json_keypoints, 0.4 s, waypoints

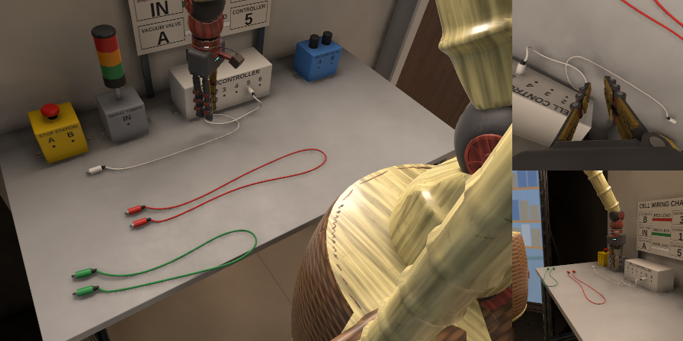R 678 39 91, 0 0 -100, -56 83 0, 28. Base. Camera -58 388 729, 56 -39 -73, -51 -86 7
{"arm": {"points": [678.1, 39.5, 211.4, 691.7, 19.0, 91.5, 664.9, 58.8, 91.2]}, "base": [0.0, 0.0, 0.000]}

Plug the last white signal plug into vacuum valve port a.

{"arm": {"points": [677.2, 172.1, 211.5, 697.3, 159.4, 91.5, 656.3, 184.4, 91.5]}, "base": [-0.1, 0.0, 0.000]}
